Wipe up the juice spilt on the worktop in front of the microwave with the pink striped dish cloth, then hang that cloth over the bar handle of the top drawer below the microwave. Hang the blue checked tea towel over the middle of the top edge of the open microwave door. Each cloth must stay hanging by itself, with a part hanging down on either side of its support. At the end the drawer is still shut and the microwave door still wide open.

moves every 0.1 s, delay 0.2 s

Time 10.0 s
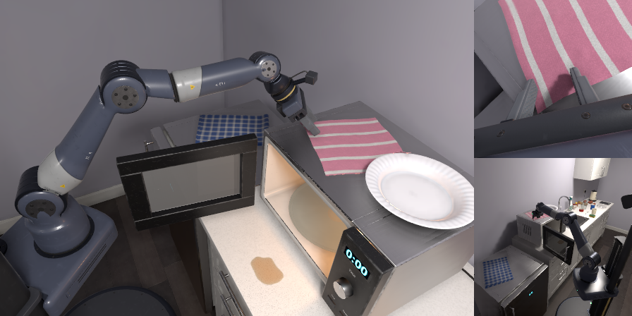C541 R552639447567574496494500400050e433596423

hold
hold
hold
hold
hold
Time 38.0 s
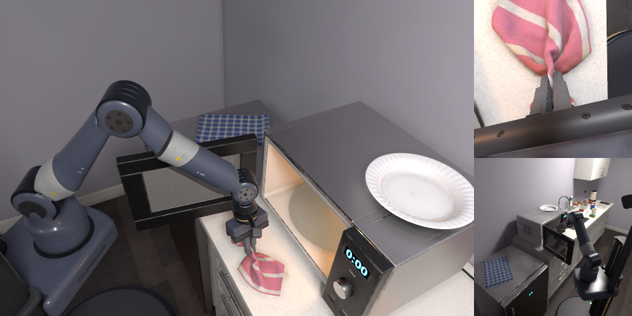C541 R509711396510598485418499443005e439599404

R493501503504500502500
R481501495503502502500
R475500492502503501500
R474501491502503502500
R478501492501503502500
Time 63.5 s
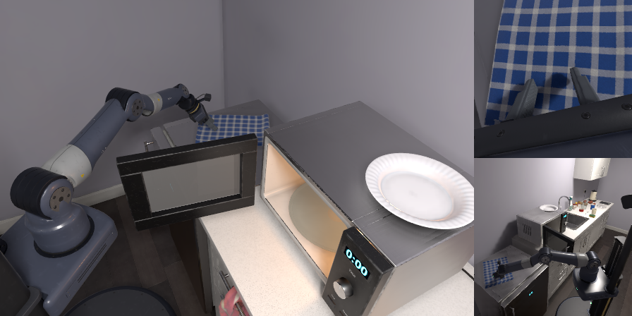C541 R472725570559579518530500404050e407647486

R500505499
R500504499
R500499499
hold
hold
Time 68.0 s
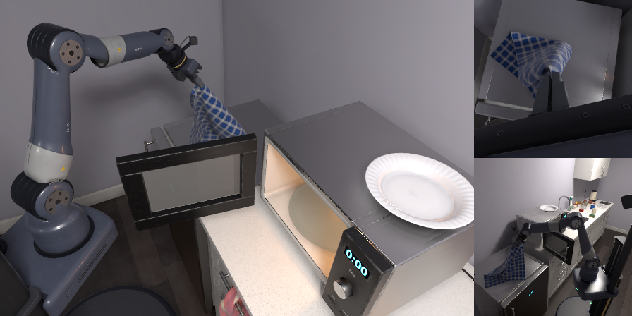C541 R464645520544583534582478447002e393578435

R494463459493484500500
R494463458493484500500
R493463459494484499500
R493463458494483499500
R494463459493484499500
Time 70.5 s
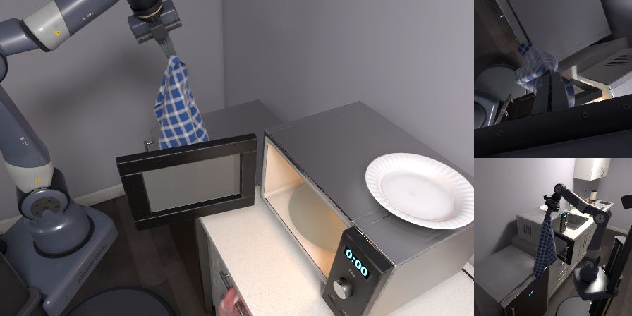C541 R454594463521592533591469527002e374570404

hold
hold
hold
hold
hold
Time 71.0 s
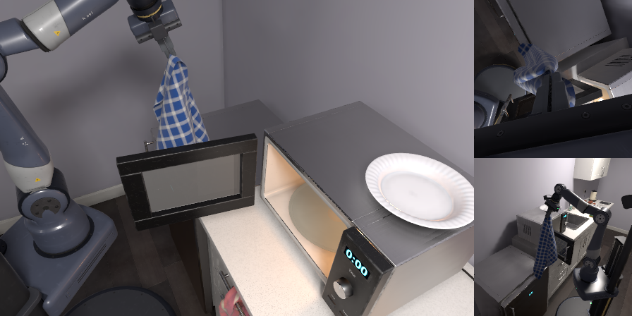C541 R454594463521592533591469527002e374570404

R503492490499500498500
R506484479497500497500
R510475467495502495500
R513470459494503493500
R515470453494503492500
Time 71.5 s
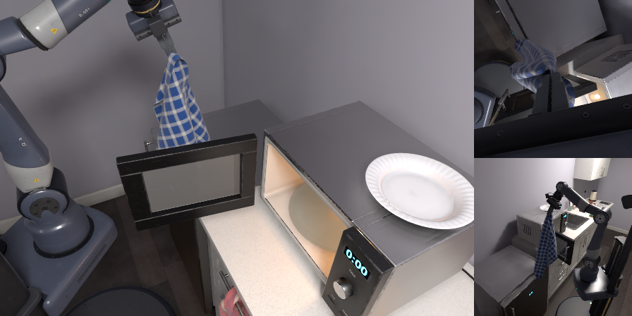C541 R457588455526592529590466527002e374570404

R515476451493502493500
R516487448494502496500
R517499446496502500500
R516511447496501502500
R516520449496500502500
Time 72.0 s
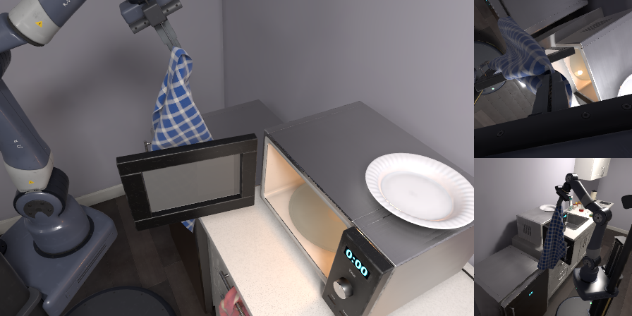C541 R466579425534592519588462527002e375570404

R514527453497500503500
R513532457498501504500
R512535462499500506500
R510538467500499507500
R509540471501499507500
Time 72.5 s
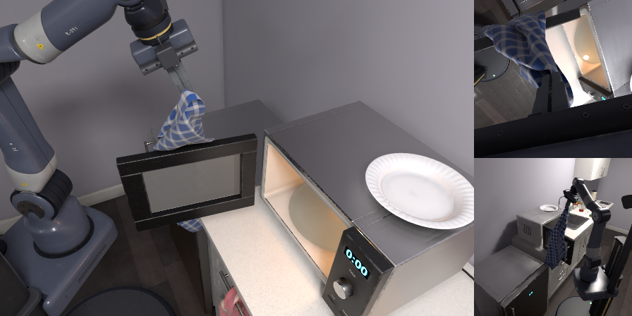C541 R473595402526595516591470528002e379570402

R507541474501500507500
R506543477500499507500
R505545481500499507500
R504548486501499507500
R502548492501500506500
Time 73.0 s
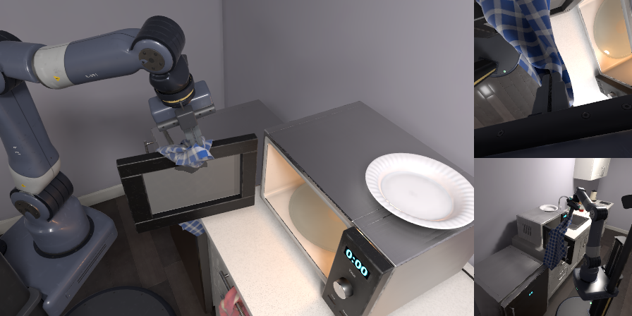C541 R477616390514597518594481529002e388571399

R500548499501500506500
R498548505501500506500
R497548510501499507500
R495546514501499506500
R494544518501500505500
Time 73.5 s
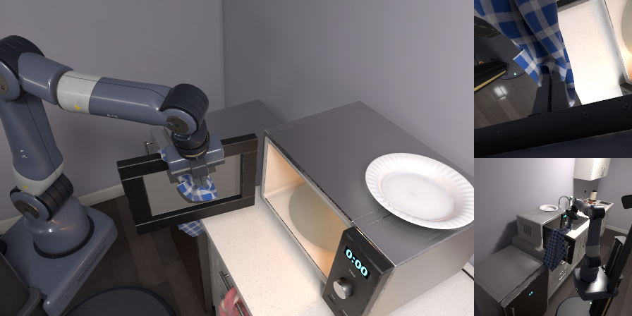C541 R477646391501598521595493530002e395573398

R492539522502500504500
R491537526502500504500
R492532527502500503500
R493526523501500502500
R494519517501500502500
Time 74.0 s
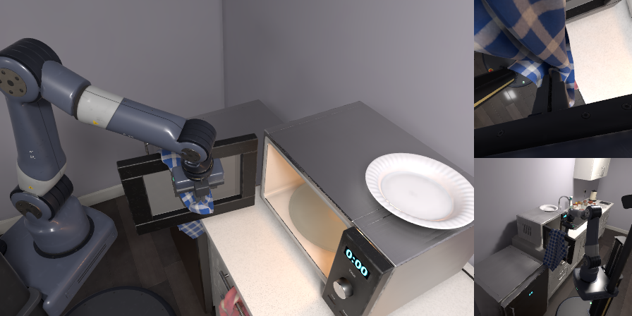C541 R473665402494597524596498529002e400574399

R496509509
hold
hold
R500500500
R500500500500500500540
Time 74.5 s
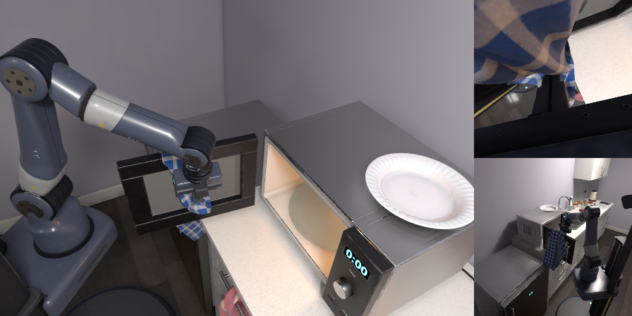C541 R472670406493597525596500529002e402575400

R500500500500500500540
R500500500500500500540
R500499501500500500540
R500499501500500500534
hold
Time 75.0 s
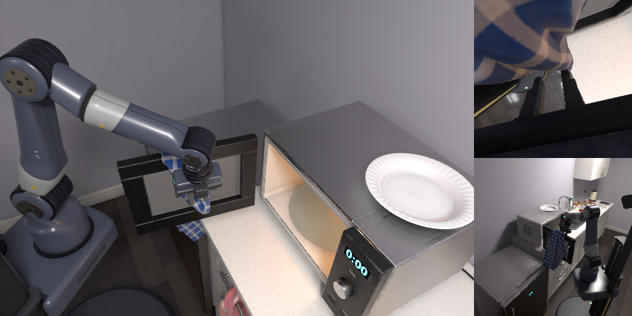C541 R472670406493597525596500529035e402575400

R499500500
hold
hold
R501496497
R503490491
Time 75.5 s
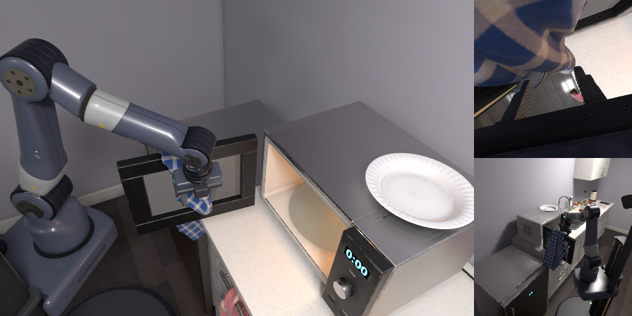C541 R472670406493597525596500529060e402575400

R505483484
R506477477
R505473474
R503472473
R499470471
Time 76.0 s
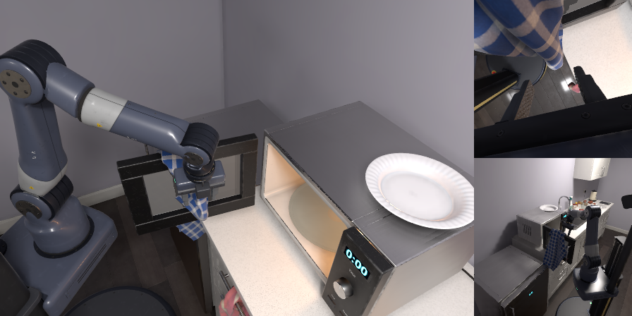C541 R474660397493597525596500529060e401575398

R495468468
R491468466
R488468466
R487467466
R487468467
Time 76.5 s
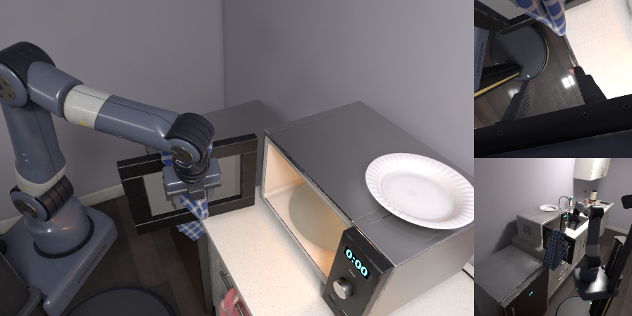C541 R471643379493597525596500529060e397574394

R488473471
R491479478
R495487488
R498495496
hold
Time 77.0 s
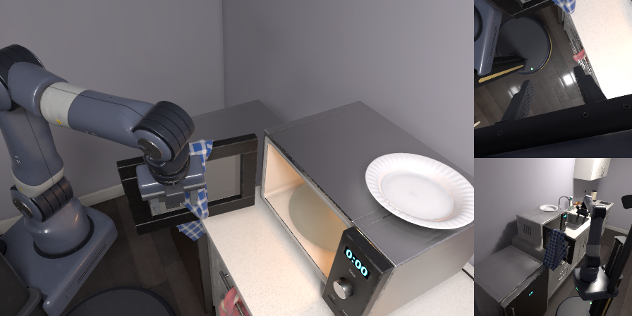C541 R466630365493597525596500529060e396574391

hold
hold
hold
hold
R499500502
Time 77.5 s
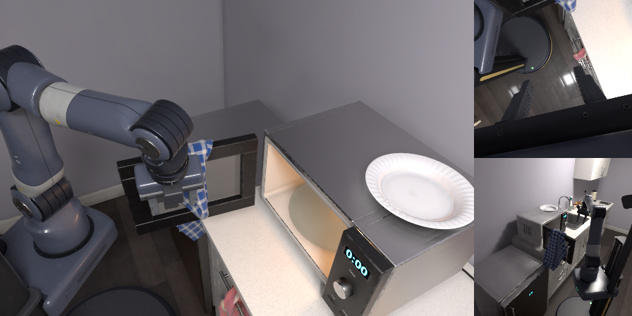C541 R466630365492597525596500529060e396574391

hold
hold
hold
hold
hold
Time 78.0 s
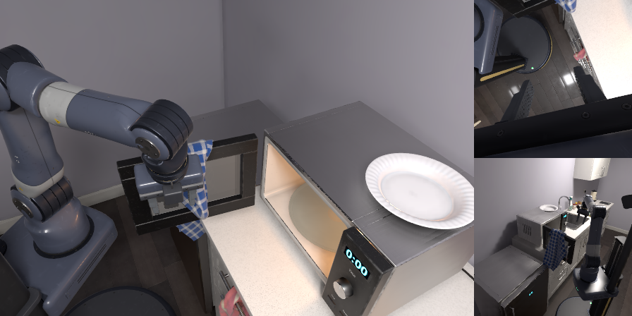C541 R466630366492597525596500529060e396574391

hold
hold
hold
hold
hold
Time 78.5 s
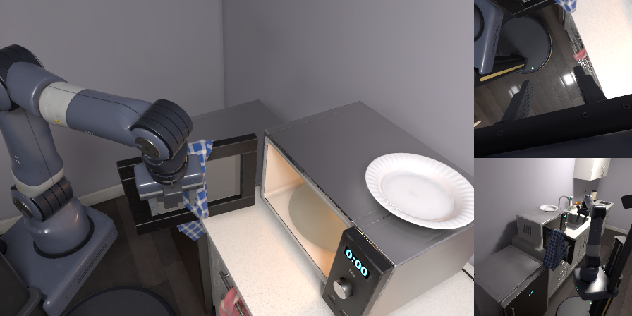C541 R466630366492597525596500529060e396574391

hold
hold
hold
hold
hold
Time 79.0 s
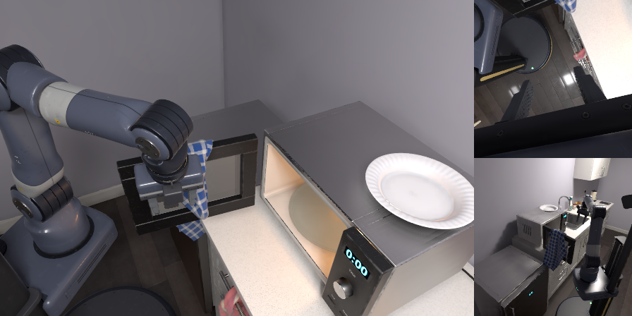C541 R466630366492597525596500529060e396574391

hold
hold
hold
hold
hold
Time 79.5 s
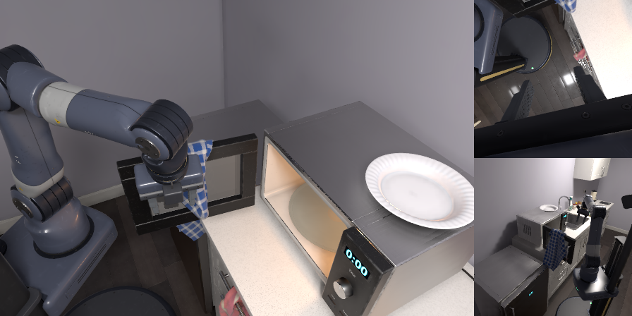C541 R466630366492597525596500529060e396574391

done
